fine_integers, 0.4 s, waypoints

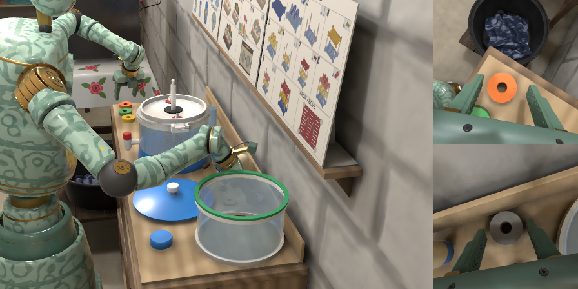R 639 -332 36, 57 -4 -82, -9 -100 -1, 59. L 350 448 59, -14 40 -91, 94 33 0, 64. Base. Camera 222 -1633 848, 21 87 -44, 97 -23 2
63912,-33228,3581,29780,-1367,9286,5892,35015,44791,5937,-15977,-22550,-3526,6422,0,0,0

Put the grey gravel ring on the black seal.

64932,-33273,2594,29775,-1363,9322,5892,35003,44803,5961,-15977,-22553,-3526,6422,18,48,0
